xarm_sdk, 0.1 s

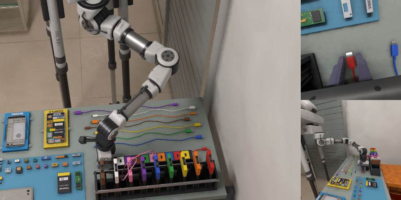R 713 -119 14, -3 -18 -98, -99 13 1, 22. Base. Camera 1721 -283 1624, -60 22 -77, 31 95 3
arm.set_servo_cartesian([713.3, -119.1, 13.7, 179.7, -10.7, -97.7])
arm.set_gripper_position(174)
base.move(0.0, 0.0, 0.0)

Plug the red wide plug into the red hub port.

arm.set_servo_cartesian([710.9, -118.8, 12.7, 179.7, -10.7, -93.7])
arm.set_gripper_position(137)
base.move(0.1, 0.1, 0.0)
